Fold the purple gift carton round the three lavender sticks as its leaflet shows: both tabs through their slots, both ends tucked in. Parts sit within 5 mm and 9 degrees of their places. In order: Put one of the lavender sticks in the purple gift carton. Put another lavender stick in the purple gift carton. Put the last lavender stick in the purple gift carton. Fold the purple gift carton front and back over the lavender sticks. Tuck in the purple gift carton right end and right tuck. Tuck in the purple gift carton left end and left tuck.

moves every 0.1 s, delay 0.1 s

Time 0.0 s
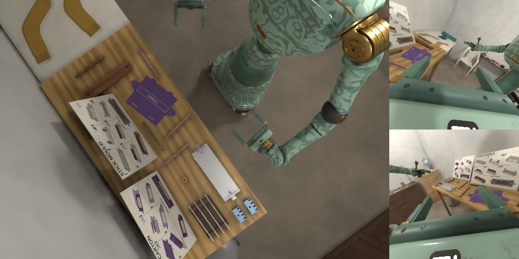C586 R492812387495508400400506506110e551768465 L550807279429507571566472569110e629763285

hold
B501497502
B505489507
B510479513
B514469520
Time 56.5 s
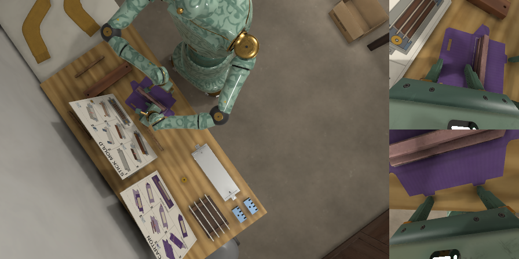C586 R458880333500600500422500563104e404817381 L431878301453579541561496579053e527819287

R498489498 L502488502
R498489498 L502488502499500501500
R499489498 L502488503498500501500
R498490498 L502489503499500501500
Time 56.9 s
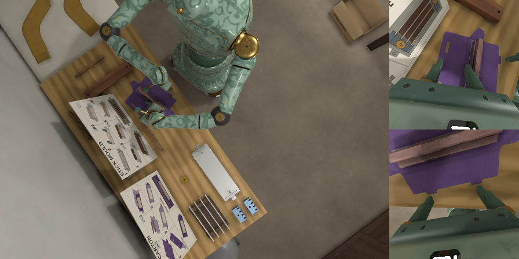C586 R457876332500600500423500563104e403815380 L432873302453579540561497579053e528817286

R497490497 L503491503
R496491496 L502493502
R496492495498500501500 L501495501
R495493494496500503500
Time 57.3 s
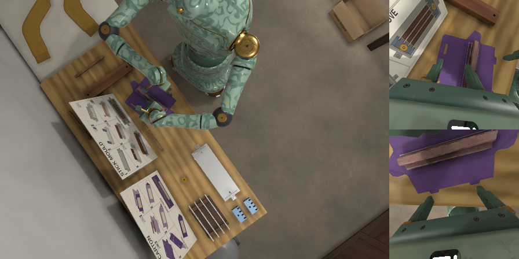C586 R456872331500600500423500563104e403812380 L432870303452579539561498579053e530815285

R494494493494500505500
R494495491492500507500
R492497489490500509500
R490499488488500510500
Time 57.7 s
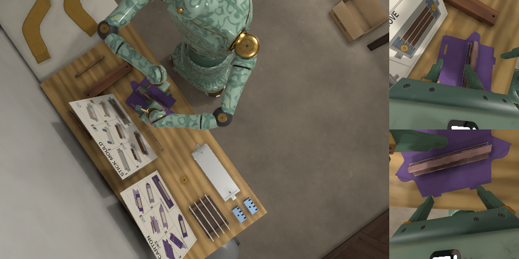C586 R453870328493599492423500563104e402809380 L432869303452579539561498579053e530815284

R490502488487500510500
R491504489487499511500e502488496
R491504490487500511500e504483493
R492504491487500511500e506483492
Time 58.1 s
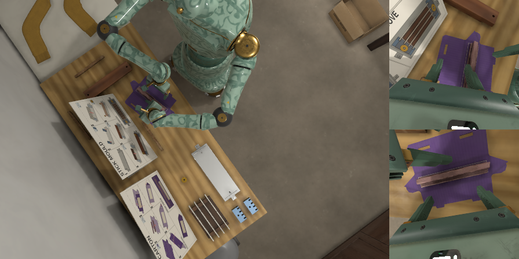C586 R449870322479594475422500563104e403806378 L432869303452579539561498579053e530815284

R494504493487500511500e508485491
R495502495488500510500e510485490
R497501497492500506500e507490493 L501500501
hold
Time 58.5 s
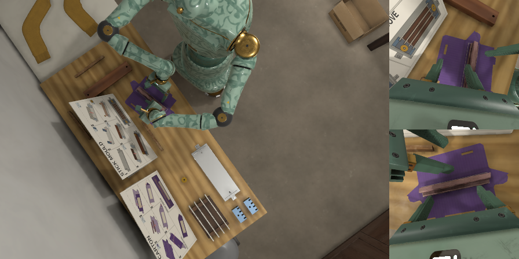C586 R446872319465584458423500563104e406799375 L432869303452579539561498579053e530815285

hold
hold
R505502505505500497500e500498500 L497505497
R509505510509500493500e499496501 L493512493501500499500
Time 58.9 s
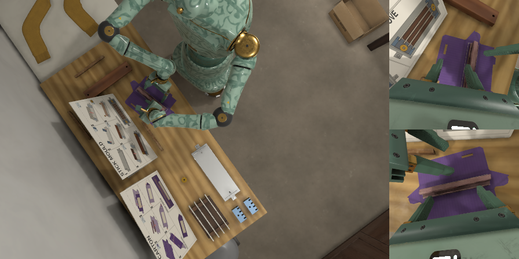C586 R446872319464582456423500563104e407798374 L433869303452579539561498579053e530815284

R512507514512500490500e497500503 L490518489502500498500
R513508516514500488500 L489520488
R514508516514500488500 L493517492501500499500
R514508516514500488500 L497511496
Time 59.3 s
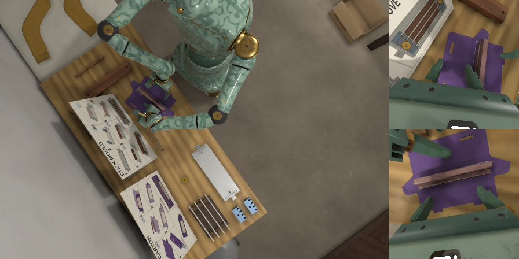C586 R450875324475592470422500563104e406799375 L429876299454579541562495579053e524818288

R514507517514500488500 L499508499
R514507516514500488500 L500507500
R512507515513500489500 L500504500
R510507512511500491500 L500504500
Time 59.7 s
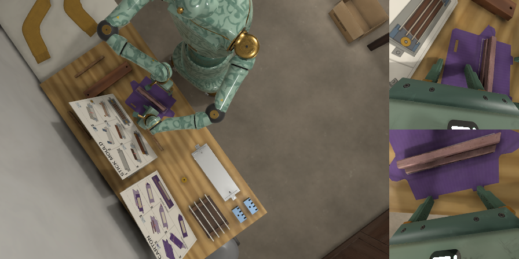C586 R456878331491599489422500563104e404804377 L428880298454578542562495579052e522820289

R506508508507500495500
R502508503503500498500
R501506501
hold
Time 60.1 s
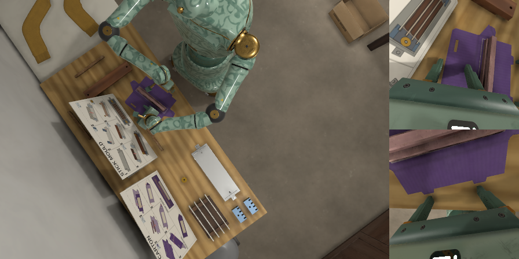C586 R459881334500600500422500563103e404807378 L428880298453578541562495579052e522820289

hold
R498502500 L500503501
R497502500 L500501501
R496502498500501501500 L501501503
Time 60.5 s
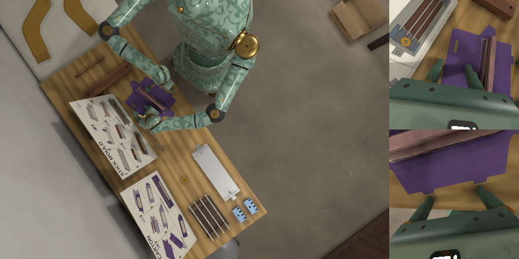C586 R459881334501600500422500563104e404808378 L428880298453578541561495579052e522820289

R495502497 L502501504
R495502496 L503501505
R496501496 L503501505
R497500497 L503500504
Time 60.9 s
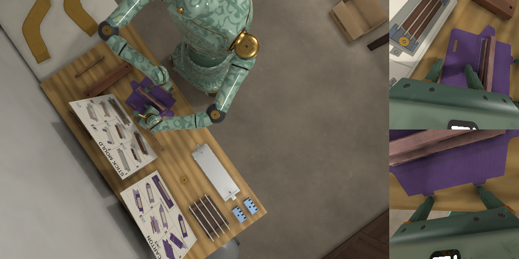C586 R458881333501600500423501563104e404808378 L429880299453578541561495579053e523820289

L502499503
R497499498 L502498503501501499500
R498498498 L501497503
R500498500 L499498500
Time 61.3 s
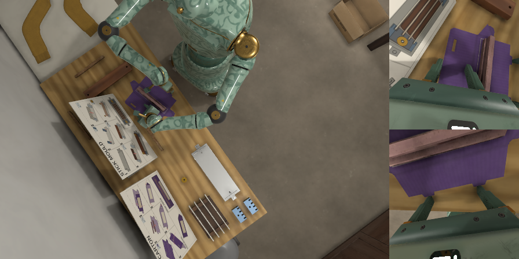C586 R458881333501600501422500563104e404808378 L429880299453579541561495579054e524820288

R502498502 L498499498
R502501503 L498501498
R501503502 L499503499
R499503499 L502503502
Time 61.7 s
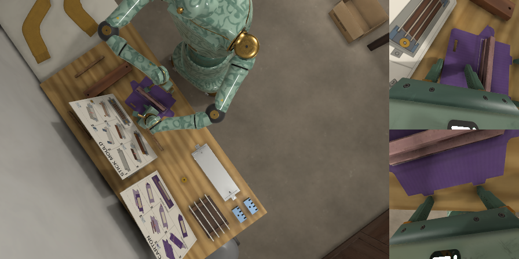C586 R458881334500600500423500564104e404807378 L428879299454579542562494578053e522820289

R498502497 L503501504
R497502496 L504501505
R496501495 L504501504
R496500496 L503499504
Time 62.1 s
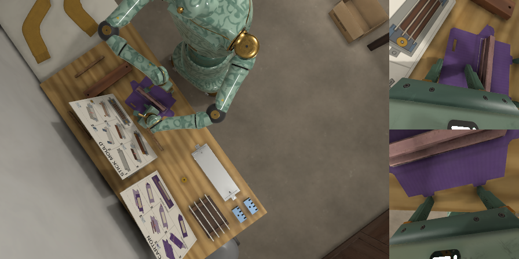C586 R458881333501600500423501563104e404808378 L429880299454579541562495579054e523820289

R496498496 L503498505
R496496495 L503496505
R496493495 L504495505
R495490495 L504492506
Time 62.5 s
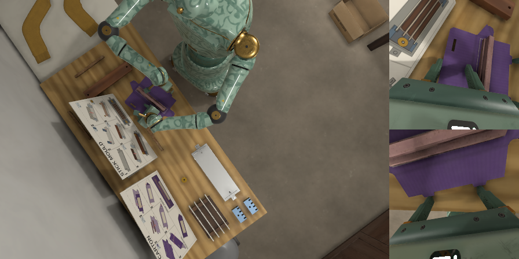C586 R458881333501600501422500563104e404807378 L429879299453579540561496579055e524820288

R495489495 L504490507
R495488494 L504489507501501499500
R494488494 L505489507500501500500
R494489494 L505490507
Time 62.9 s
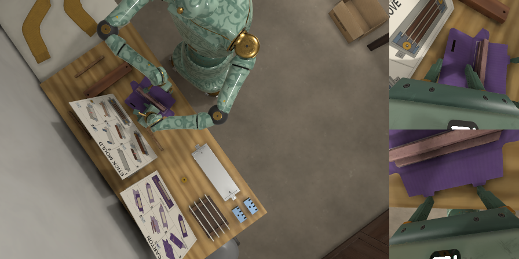C586 R457877332501600501422500563104e403805378 L429875300453579540561497579054e525818287

R494490494 L505491507
R494491494 L504493507
R494491493 L504494506
R493492493498501502500
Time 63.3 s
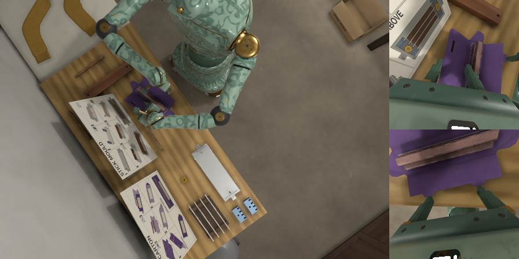C586 R456873331501600501422500563104e403802378 L430870301452579539562498579054e527815286

R492493492496501504500
R492494491494501506500
R491495490491500508500
R490498488489500509500 L501500502500500500500
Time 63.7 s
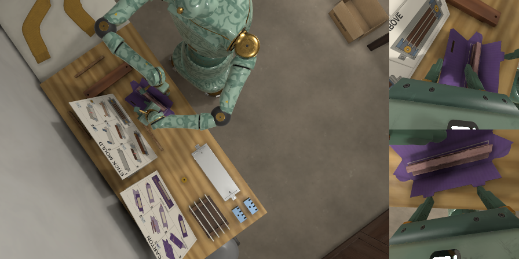C586 R453870328496600496423500563104e403799378 L431870302453579540562497579053e528815285

R489500487488500510500
R490502488487500511500
R491503489487500511500
R491504489487500511500
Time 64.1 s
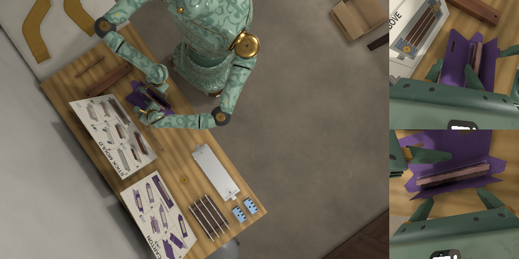C586 R449870323483596479423500563104e404797377 L431870302453579540562498579053e528815285

R492504490487500511500
R493504493486500511500
R495503495487500511500e511492490
R497501497492500507500e509492492
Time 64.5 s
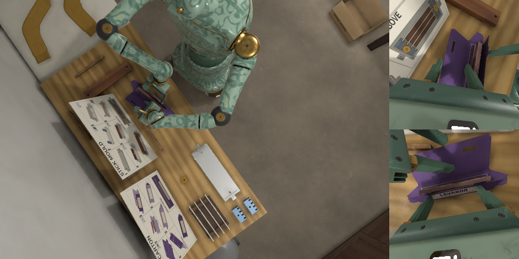C586 R445872318468587462423500564104e406796375 L431870302453579540562497579053e528815285

hold
R500500500
hold
hold
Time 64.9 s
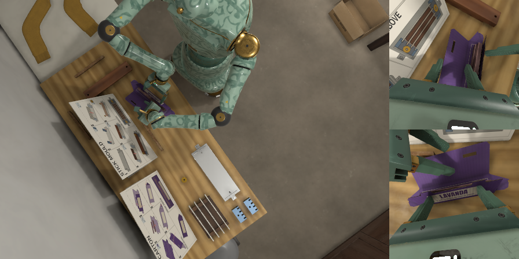C586 R445872317463582456423500564104e408794373 L431870302453579540562497579053e528815285

hold
hold
R500501501
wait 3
R500502499e504498497
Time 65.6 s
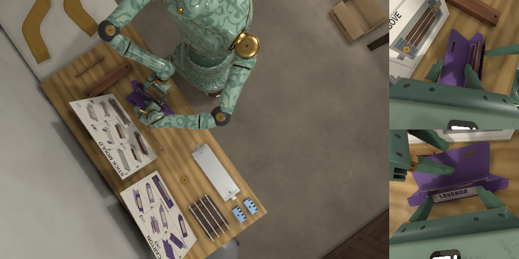C586 R445872318463582456423500564104e408794373 L431870302453579540562497579053e528815285

R500503497499501501500e506496495
R499502497e506496495
R498501497e504496497
R498501498
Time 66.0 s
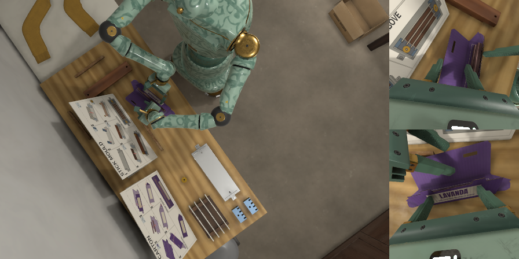C586 R445873317462581455423500564104e410793372 L431870302453579540562497579053e528815285

R498501498
R499502499
R499502499
hold
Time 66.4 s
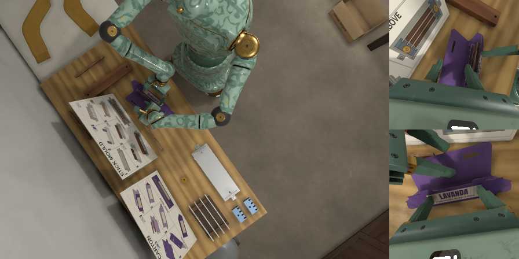C586 R444874316462581455423500564104e410793371 L431870302453579540562498579053e528815285

hold
R500500500
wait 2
R503497503500501500500 L503497503501501499500
R505495505 L505494505503503498500
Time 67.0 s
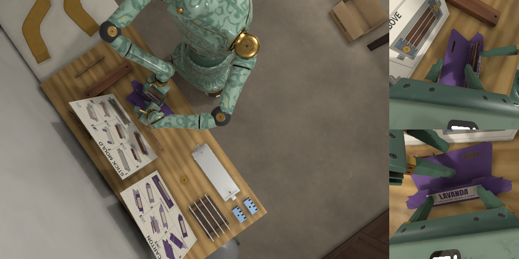C586 R444874316462581455423500564104e410793371 L431870302453579540562497579053e528815285

R504496503 L506492505503502497500
R501499500 L506492506503501497500
L507491508505500496500
L508490510507500495500
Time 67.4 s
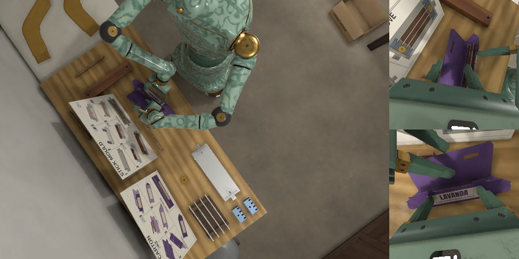C586 R445873317462581456424500565104e411792371 L433867304457578544563491577053e528814285

L509491511508500493500
L510492512510500491500
L510496513512501490500
L510498512513501489500
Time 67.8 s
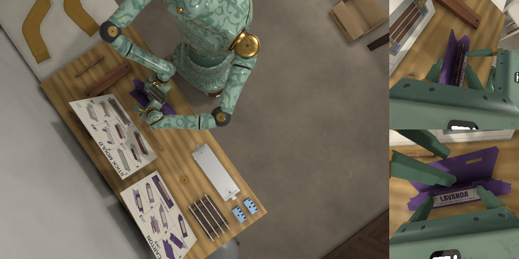C586 R445873317462581456424500565104e411792371 L437863309465576554561475575053e528812285

L509500511513500489500
L508501510513500489500
L507502509512500489500
L506503507510500491500
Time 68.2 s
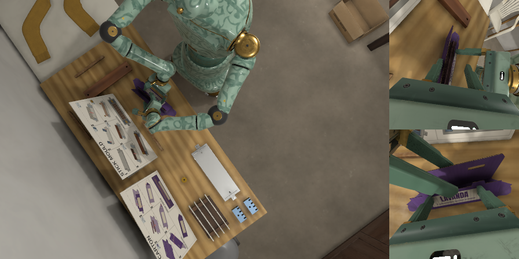C586 R445873317462581456424500565104e411792371 L440863313476569569556452568053e524813286

L505504507507500494500
L505507506
L503504504
hold
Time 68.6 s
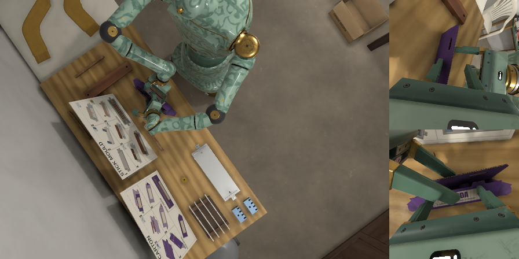C586 R445873317462581456424500565104e411792371 L442865315481564574552443563053e522815288

hold
R502499501500501500500 L500499499500501500500
R503498502 L500498498
R504499503500501500500 L499497498500501500500
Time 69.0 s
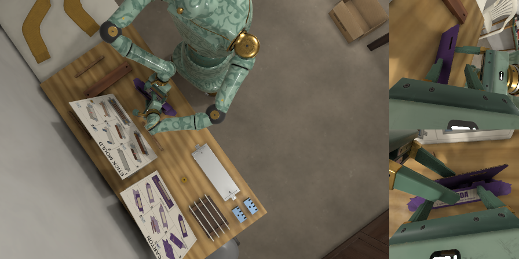C586 R445873317462581456424500565104e411792371 L442865315481565574553443563053e522816288

R504501504 L499496499
R504502505 L499496500
R504503504
R503502503 L501498502
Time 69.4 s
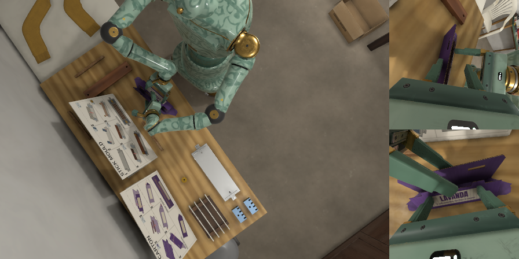C586 R447873318461581456425500566104e412792370 L442864314482565574553443563053e521815288

L503498503
L504499504
R500500500 L504500504
L503500503
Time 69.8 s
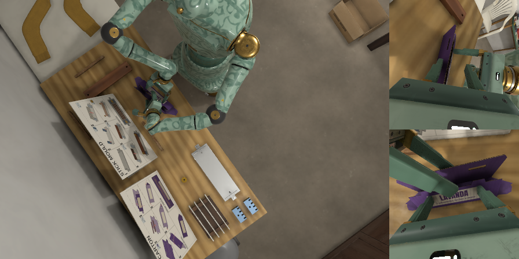C586 R447874319461581456425500566104e412792370 L443863316482565574553443563053e522815287

hold
hold
hold
R501499500499501500500 L500500499500501500500
R502498501499502500500 L499500498500502500500
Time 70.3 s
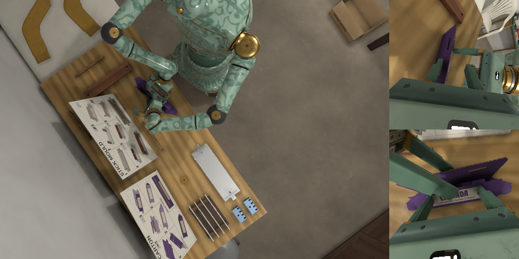C586 R447874319461581456425500566104e412792370 L443864316482565574553443563053e523815287

R503497501 L499500498
R503497502
R502497502
R502498503
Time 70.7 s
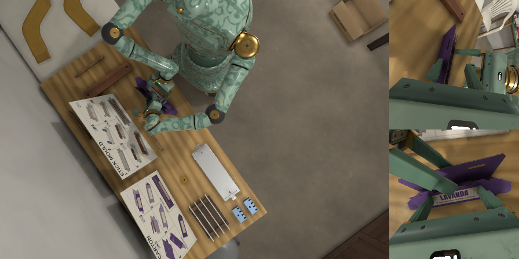C586 R448873319461581456426500567104e413792369 L443864315483564575554443562053e522815288

L501499501
hold
L501499501
hold
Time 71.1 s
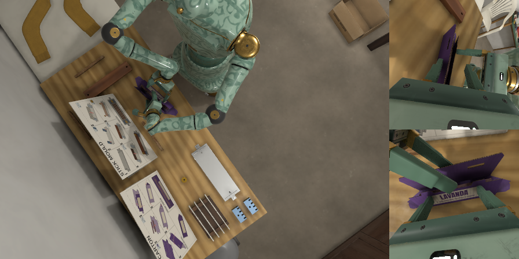C586 R449872320461581456426500567104e413792369 L443864315483565574554443562053e522815288

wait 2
R501499500499501501500 L503499503500501500500
R501499500498501502500 L506499506
R501500499498501503500e507495495 L507499507
R500500500498500503500 L507500507
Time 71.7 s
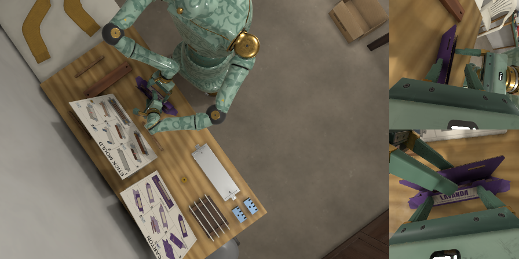C586 R449872320459580455426500568104e414792369 L444863316483565575555443561053e523815287

R500500500497500503500e509492495 L506500506
R500500500497500502500 L505501506
R500499500498500502500 L504501505
L503501504
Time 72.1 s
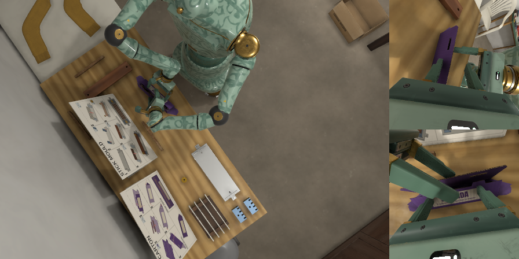C586 R449873320456576453427500568104e417789367 L446864319483565574555443562053e526815286

hold
hold
hold
R501500501500501500500 L499498498500501500500
